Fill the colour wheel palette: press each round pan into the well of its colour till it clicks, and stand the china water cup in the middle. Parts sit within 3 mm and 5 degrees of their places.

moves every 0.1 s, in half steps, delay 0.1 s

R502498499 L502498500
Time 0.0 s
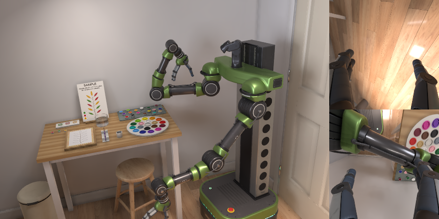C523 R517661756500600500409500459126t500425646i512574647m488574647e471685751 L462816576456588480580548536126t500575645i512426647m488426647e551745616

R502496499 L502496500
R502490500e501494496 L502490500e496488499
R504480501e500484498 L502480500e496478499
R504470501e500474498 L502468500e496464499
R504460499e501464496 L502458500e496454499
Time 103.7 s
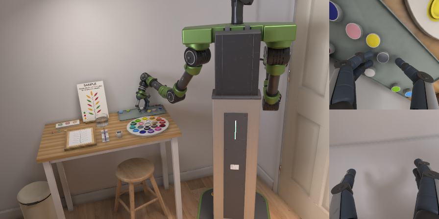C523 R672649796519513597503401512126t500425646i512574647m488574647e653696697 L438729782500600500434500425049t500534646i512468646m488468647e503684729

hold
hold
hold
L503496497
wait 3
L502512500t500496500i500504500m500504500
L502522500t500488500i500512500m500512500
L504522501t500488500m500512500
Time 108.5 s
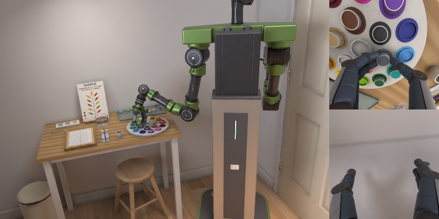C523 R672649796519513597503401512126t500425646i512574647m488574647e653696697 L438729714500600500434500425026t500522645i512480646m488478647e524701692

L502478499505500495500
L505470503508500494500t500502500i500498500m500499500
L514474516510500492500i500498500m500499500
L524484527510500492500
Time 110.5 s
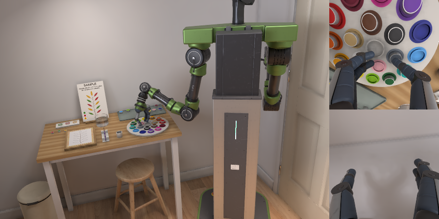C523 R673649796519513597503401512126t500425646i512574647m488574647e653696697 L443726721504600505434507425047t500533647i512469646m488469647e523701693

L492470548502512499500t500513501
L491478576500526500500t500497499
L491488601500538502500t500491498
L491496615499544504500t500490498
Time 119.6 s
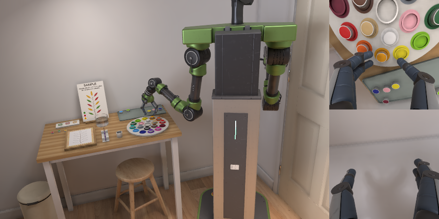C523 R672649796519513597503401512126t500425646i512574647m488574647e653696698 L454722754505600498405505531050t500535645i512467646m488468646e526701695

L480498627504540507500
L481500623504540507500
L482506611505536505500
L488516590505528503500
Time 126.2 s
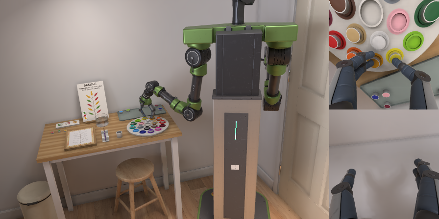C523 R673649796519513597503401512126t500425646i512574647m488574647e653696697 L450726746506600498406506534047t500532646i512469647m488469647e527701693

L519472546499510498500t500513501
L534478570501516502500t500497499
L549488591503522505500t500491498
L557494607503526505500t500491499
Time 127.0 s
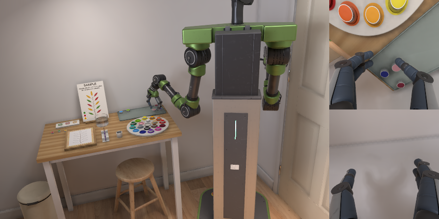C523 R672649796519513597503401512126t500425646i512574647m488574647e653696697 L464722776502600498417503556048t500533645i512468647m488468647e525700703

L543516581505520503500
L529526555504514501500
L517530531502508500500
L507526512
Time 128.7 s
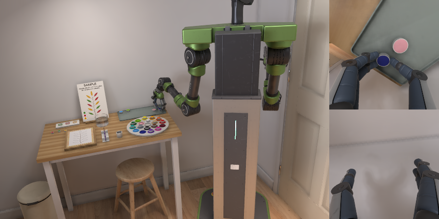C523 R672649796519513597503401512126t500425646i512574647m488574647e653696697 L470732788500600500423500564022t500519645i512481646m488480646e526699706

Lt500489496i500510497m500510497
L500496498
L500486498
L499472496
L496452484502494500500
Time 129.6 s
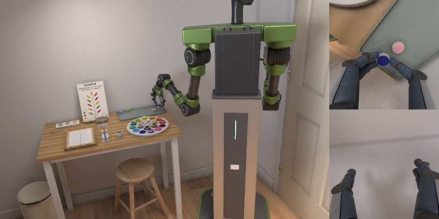C523 R672649796519513597503401512126t500425646i512574647m488574647e653696697 L468723782500600500419500558022t500519644i512481646m488480646e526700703

L463496371500466500500
L463498369498466500500
L464500367498466500500
L463498369500466500500
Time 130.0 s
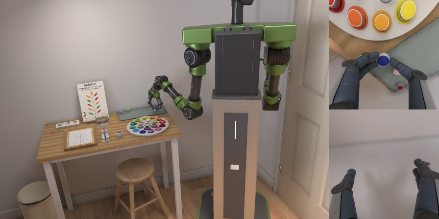C523 R672649796519512597503401512126t500425646i512574647m488574647e653696697 L462722761500600500409500541022t500519644i512481646m488480646e531702693

L462500366500464500500
L462498366500464500500
L462500366498464501500
L461500368498466501500
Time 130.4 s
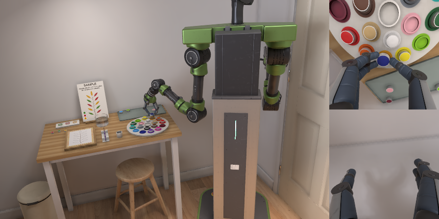C523 R672649796519512597503401512126t500425646i512574647m488574647e653696697 L456722738501600501402500521022t500519644i512481646m488480646e536702687

L463500369498466501500
L461498368498466500500
L463498369498466500500
L465500378498468500500
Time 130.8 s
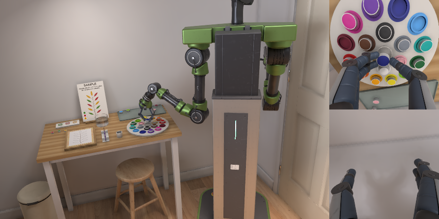C523 R672649796519513597503401512126t500425646i512574647m488574647e653696697 L449722716500600501400500501021t500519644i512481646m488480646e539702685

L468502389498472501500
L475508413498482501500
L481514435
L489518462
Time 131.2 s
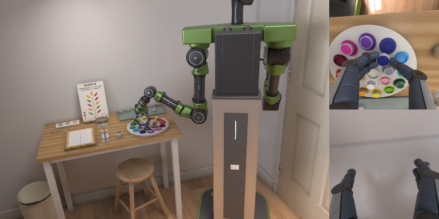C523 R672649796519513597503401512126t500425646i512574647m488574647e653696697 L444723699500600500401500487021t500519644i512481646m488480646e539702685

L494516482500500500500
L500512494
L500506498
hold
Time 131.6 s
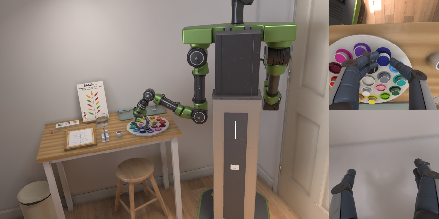C523 R672649796519513597503401512126t500425646i512574647m488574647e653696697 L443726696500600500401500486021t500519644i512481646m488480646e539702685

hold
L500506498t500492497i500508497m500507498
L502514499t500497499i500503499m500502499
L502520499t500501500i500499500m500499500
L500516498t500502500i500498500m500498500
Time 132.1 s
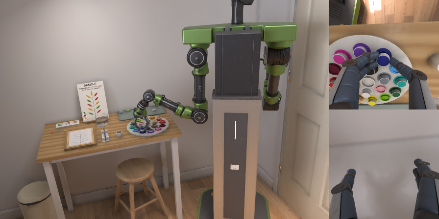C523 R672649796519513597503401512126t500425646i512574647m488574647e653696697 L443727696500600500401500486023t500520645i512481646m488480646e540702685

L500506498t500503500i500497500m500497500
L500492498500500498500
L502480499501500494500i500497500
L508472500502500490500t500501500
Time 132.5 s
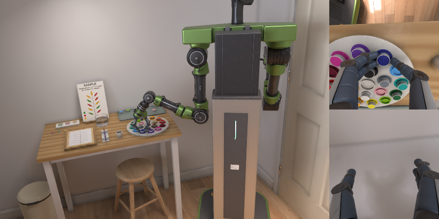C523 R672649796519513597503401512126t500425646i512574647m488574647e653696697 L443728696501600500401501486029t500523645i512478646m488477646e540702685

L522476502501500488500t500502500m500499500
L534484503501500488500t500502501
L536496503
L531504502
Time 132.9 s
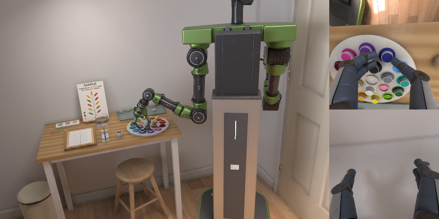C523 R672649796519513597503401512126t500425646i512574647m488574647e653696697 L448725696508600501401508486032t500525645i512476646m488476646e539702685

L518512501500500498500
L508520500
L502530499
L502540499
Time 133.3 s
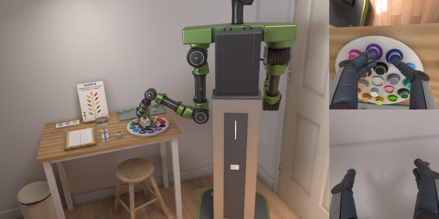C523 R672649796519512597503401512126t500425646i512574647m488574647e653696697 L450726696507600501401507486031t500524645i512476646m488476646e541702684

L504540499
L506538500t500503502
Lt500504503
Lt500505503
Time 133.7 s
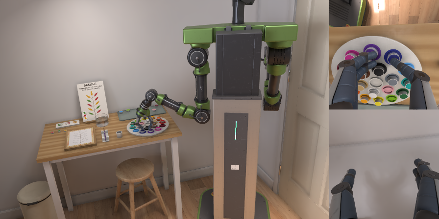C523 R673649796519513597503401512126t500425646i512574647m488574647e653696697 L449727696504600501401504486029t500522643i512476646m488476646e543702684

Lt500506504
hold
L506522500t500516504i500491500m500492500
L506498500t500518504i500489500
L506482510t500519504i500492500
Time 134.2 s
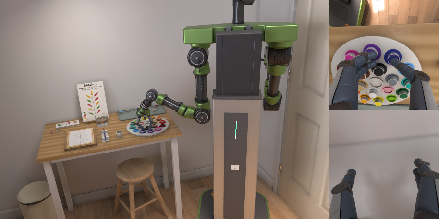C523 R673649796519513597503401512126t500425646i512574647m488574647e653696697 L450726696505600501401505486036t500525644i512472646m488472646e543702684

L501472527t500518503i500498500
L502472558501500496500t500512501
L508478589t500497499
L514488617501500502500t500491498
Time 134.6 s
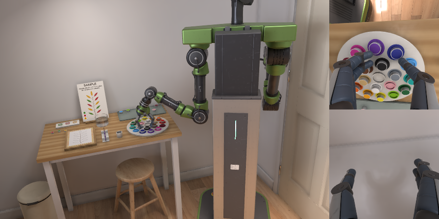C523 R672648796519512597503401512126t500425646i512574647m488574647e653696698 L451722705508600501401508486058t500543647i512467646m488468646e539702685

L516496632501500504500t500491498
L516500640
L515500642501500504500
L514498642t500499500
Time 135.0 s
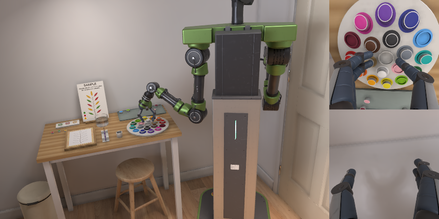C523 R672649796519513597503401512126t500425646i512574647m488574647e653696698 L453722725506600500401506486049t500534645i512467646m488468646e533702688

L514498642501500504500
L516498640501500504500
L516498640501500504500
L516498640501500504500
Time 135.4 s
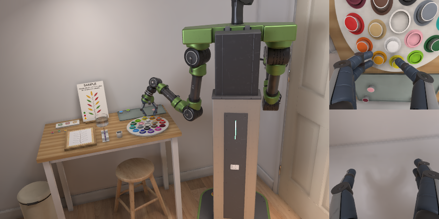C523 R672649796519513597503401512126t500425646i512574647m488574647e653696697 L455722749503600500401503486049t500533645i512467646m488468646e526701698

L515498642
L514500638501500504500
L513504627
L511514604
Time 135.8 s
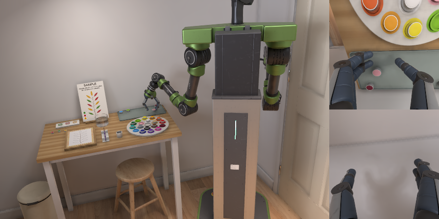C523 R672649796519513597503401512126t500425646i512574647m488574647e653696697 L457722773501600500401501486049t500533645i512467646m488468646e520697711

L508526572501500502500
L506530543
L504528517
L501516504
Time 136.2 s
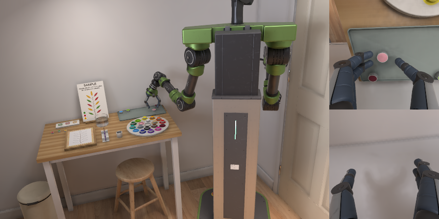C523 R672649796519513597503401512126t500425646i512574647m488574647e653696697 L458727786500600500401500486049t500533645i512467646m488468646e519695717

hold
L500502498
hold
hold
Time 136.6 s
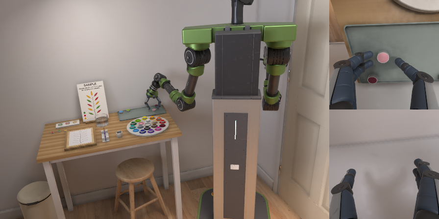C523 R672649796519513597503401512126t500425646i512574647m488574647e653696697 L458728786500600500401500486049t500533645i512467646m488468646e519695717

hold
L502512499t500496500i500504500m500504500
L502524499t500488500i500512500m500512500
L504524499t500488500
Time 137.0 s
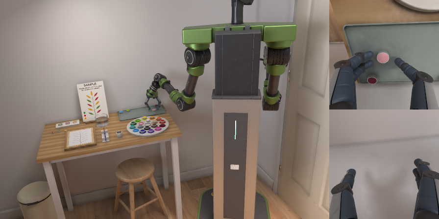C523 R672649796519513597503401512126t500425646i512574647m488574647e653696697 L458731786500600500401500486035t500526646i512474646m488475646e519695716

L502512499t500489500i500512500m500511500
Lt500497499i500502499m500502499
Lt500493498i500505499m500505499
Lt500488495i500508497m500508497
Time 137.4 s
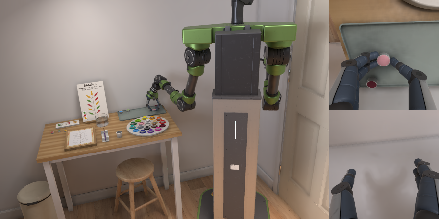C523 R672649796519513597503401512126t500425646i512574647m488574647e653696697 L458732786500600500401500486024t500520645i512479646m488480646e519695716

Li500509497m500509497
Lt500489496i500509497m500510497
L500496498i500510497
L500486498t500490497
L501472496
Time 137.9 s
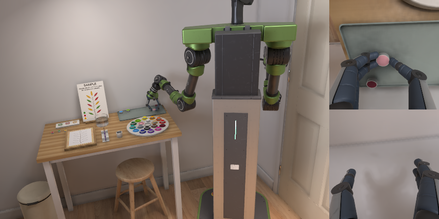C523 R672649796519513597503401512126t500425646i512574647m488574647e653696697 L458732786500600500401500486021t500519644i512480646m488480646e519695716

L497452487
L491442471
L478450439
L468470407
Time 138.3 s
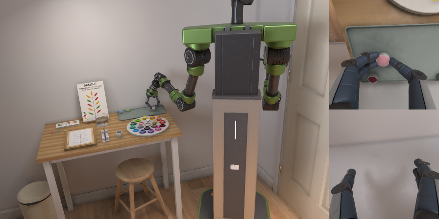C523 R672649796519513597503401512126t500425646i512574647m488574647e653696697 L457723782500600500401500486021t500519645i512481646m488481646e519695715

L462488383
L458494374
L456498371
L454498371
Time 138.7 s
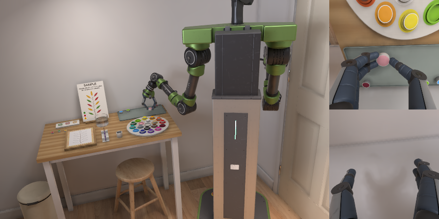C523 R672649796519512597503401512126t500425646i512574647m488574647e653696697 L451722765500600501401500486021t500519645i512481646m488481646e521699704

L456500371
L456498373
L460500381
L464502392
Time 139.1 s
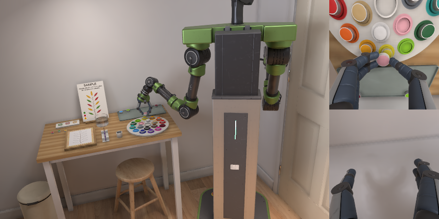C523 R672649796519513597503401512126t500425646i512574647m488574647e653696697 L442722741500600501401500486021t500519645i512481646m488481646e523700696

L472508415
L479512437
L489516464
L496516483
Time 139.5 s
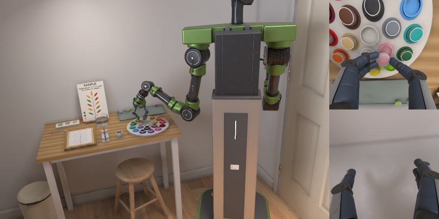C523 R672649796519513597503401512126t500425646i512574647m488574647e653696697 L439724730500600501401500486021t500519645i512481646m488481646e525701692

L500512494
hold
hold
hold
